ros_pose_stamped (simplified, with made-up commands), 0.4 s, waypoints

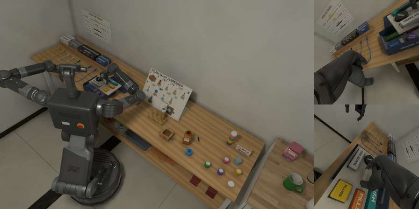R 477 -37 164, 0 0 -100, 50 87 1, 24, tips 15 19 124, 15 73 125, 6 45 63, -11 42 56, -22 41 51. L 434 292 176, 0 0 -100, -97 25 0, 34, tips 15 -13 125, 15 -81 125, 6 -44 74, -10 -41 66, -21 -39 60. Base. Camera -946 -593 1482, 69 4 -72, 14 -99 8
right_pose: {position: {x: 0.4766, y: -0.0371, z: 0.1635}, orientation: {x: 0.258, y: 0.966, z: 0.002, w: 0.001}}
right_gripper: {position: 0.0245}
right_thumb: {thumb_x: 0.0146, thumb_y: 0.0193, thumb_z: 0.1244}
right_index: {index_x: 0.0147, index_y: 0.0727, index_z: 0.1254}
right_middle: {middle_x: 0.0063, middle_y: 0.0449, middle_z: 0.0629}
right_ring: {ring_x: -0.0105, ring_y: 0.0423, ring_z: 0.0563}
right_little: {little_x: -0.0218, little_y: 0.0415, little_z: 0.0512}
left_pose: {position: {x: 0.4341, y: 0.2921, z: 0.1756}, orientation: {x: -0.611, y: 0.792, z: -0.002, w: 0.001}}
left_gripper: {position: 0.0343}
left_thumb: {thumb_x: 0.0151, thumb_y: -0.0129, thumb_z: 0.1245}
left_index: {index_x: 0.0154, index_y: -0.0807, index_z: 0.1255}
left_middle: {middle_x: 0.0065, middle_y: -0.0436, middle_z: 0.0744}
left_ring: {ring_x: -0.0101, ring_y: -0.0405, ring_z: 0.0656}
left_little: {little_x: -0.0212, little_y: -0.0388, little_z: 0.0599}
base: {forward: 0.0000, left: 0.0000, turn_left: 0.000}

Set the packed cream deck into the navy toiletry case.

right_pose: {position: {x: 0.4786, y: -0.0346, z: 0.1636}, orientation: {x: 0.258, y: 0.966, z: 0.001, w: -0.001}}
right_gripper: {position: 0.0099}
right_thumb: {thumb_x: 0.0159, thumb_y: 0.0363, thumb_z: 0.1209}
right_index: {index_x: 0.0170, index_y: 0.0553, index_z: 0.1214}
right_middle: {middle_x: 0.0063, middle_y: 0.0444, middle_z: 0.0629}
right_ring: {ring_x: -0.0103, ring_y: 0.0422, ring_z: 0.0563}
right_little: {little_x: -0.0212, little_y: 0.0408, little_z: 0.0514}
left_pose: {position: {x: 0.4361, y: 0.2942, z: 0.1738}, orientation: {x: -0.611, y: 0.792, z: -0.002, w: 0.000}}
left_gripper: {position: 0.0351}
left_thumb: {thumb_x: 0.0150, thumb_y: -0.0131, thumb_z: 0.1245}
left_index: {index_x: 0.0154, index_y: -0.0805, index_z: 0.1255}
left_middle: {middle_x: 0.0065, middle_y: -0.0436, middle_z: 0.0728}
left_ring: {ring_x: -0.0102, ring_y: -0.0406, ring_z: 0.0654}
left_little: {little_x: -0.0215, little_y: -0.0399, little_z: 0.0585}
base: {forward: -0.0020, left: 0.0424, turn_left: -0.003}
